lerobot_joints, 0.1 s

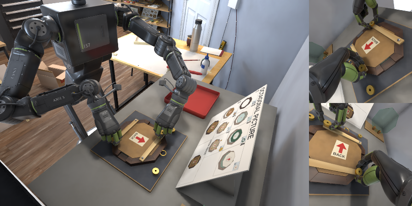R joints 35 46 -50 122 23 -88 64, 458 -202 51, 0 0 -100, 99 -15 0, 19, tips 15 28 124, 24 62 126, 6 62 125, -10 40 66, -21 39 59. L joints 74 5 -80 44 104 -63 -61, 577 -38 51, 0 0 -100, -1 100 0, 19, tips 15 -30 125, 24 -65 126, 6 -64 126, -10 -40 66, -22 -39 60. Torso joints 462. Base. Camera 876 -457 632, -50 59 -64, 75 67 4
{"right_j1.pos": 35.2, "right_j2.pos": 45.7, "right_j3.pos": -49.5, "right_j4.pos": 121.8, "right_j5.pos": 23.5, "right_j6.pos": -87.9, "right_j7.pos": 63.8, "right_grip.pos": 20, "right_thumb_x.pos": 14.8, "right_thumb_y.pos": 28.4, "right_thumb_z.pos": 124.5, "right_index_x.pos": 23.7, "right_index_y.pos": 62.2, "right_index_z.pos": 125.9, "right_middle_x.pos": 6.0, "right_middle_y.pos": 62.1, "right_middle_z.pos": 125.4, "right_ring_x.pos": -9.9, "right_ring_y.pos": 40.0, "right_ring_z.pos": 65.8, "right_little_x.pos": -21.4, "right_little_y.pos": 38.8, "right_little_z.pos": 59.3, "left_j1.pos": 73.6, "left_j2.pos": 5.5, "left_j3.pos": -79.5, "left_j4.pos": 43.6, "left_j5.pos": 104.4, "left_j6.pos": -62.9, "left_j7.pos": -61.3, "left_grip.pos": 20, "left_thumb_x.pos": 15.0, "left_thumb_y.pos": -30.4, "left_thumb_z.pos": 124.7, "left_index_x.pos": 23.6, "left_index_y.pos": -64.7, "left_index_z.pos": 125.5, "left_middle_x.pos": 6.1, "left_middle_y.pos": -63.5, "left_middle_z.pos": 125.6, "left_ring_x.pos": -9.8, "left_ring_y.pos": -40.1, "left_ring_z.pos": 65.9, "left_little_x.pos": -21.5, "left_little_y.pos": -38.8, "left_little_z.pos": 59.5, "t1.pos": 462.2, "forward.pos": 0.0, "left.pos": 0.0, "turn_left.pos": 0.0}

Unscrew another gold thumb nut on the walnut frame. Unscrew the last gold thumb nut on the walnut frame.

{"right_j1.pos": 35.1, "right_j2.pos": 46.4, "right_j3.pos": -49.5, "right_j4.pos": 121.9, "right_j5.pos": 24.3, "right_j6.pos": -86.5, "right_j7.pos": 62.4, "right_grip.pos": 3, "right_thumb_x.pos": 15.8, "right_thumb_y.pos": 41.7, "right_thumb_z.pos": 121.5, "right_index_x.pos": 22.6, "right_index_y.pos": 54.2, "right_index_z.pos": 123.9, "right_middle_x.pos": 6.0, "right_middle_y.pos": 58.3, "right_middle_z.pos": 123.0, "right_ring_x.pos": -9.9, "right_ring_y.pos": 40.5, "right_ring_z.pos": 63.3, "right_little_x.pos": -20.9, "right_little_y.pos": 39.3, "right_little_z.pos": 56.8, "left_j1.pos": 73.5, "left_j2.pos": 6.2, "left_j3.pos": -79.8, "left_j4.pos": 45.2, "left_j5.pos": 103.8, "left_j6.pos": -61.8, "left_j7.pos": -59.0, "left_grip.pos": 3, "left_thumb_x.pos": 16.0, "left_thumb_y.pos": -41.9, "left_thumb_z.pos": 120.7, "left_index_x.pos": 22.6, "left_index_y.pos": -56.2, "left_index_z.pos": 123.0, "left_middle_x.pos": 6.1, "left_middle_y.pos": -54.1, "left_middle_z.pos": 122.4, "left_ring_x.pos": -9.8, "left_ring_y.pos": -40.1, "left_ring_z.pos": 63.4, "left_little_x.pos": -20.6, "left_little_y.pos": -39.4, "left_little_z.pos": 56.4, "t1.pos": 462.2, "forward.pos": -0.2, "left.pos": -0.1, "turn_left.pos": 0.0}
